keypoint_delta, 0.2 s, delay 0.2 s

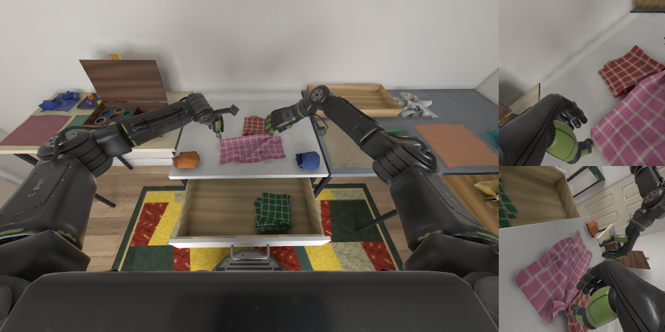R 113 498 525, -12 90 42, -96 0 -28, 26, tips 15 26 124, 21 68 126, 4 67 125, -13 68 121, -27 70 109. L -125 501 519, 5 100 -2, 0 -2 -100, 27, tips 15 -26 124, 21 -68 125, 4 -68 125, -12 -68 121, -27 -70 109. Base. Head 0 55. Camera 1362, 0 82 57, 100 0 0

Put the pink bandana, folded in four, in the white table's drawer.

R494499492512502499493502495t500495500i500505500m500505500r500505500l500505500 L497500502495500490505500508t500504500i500495500m500495500r500495500l500495500 E499500
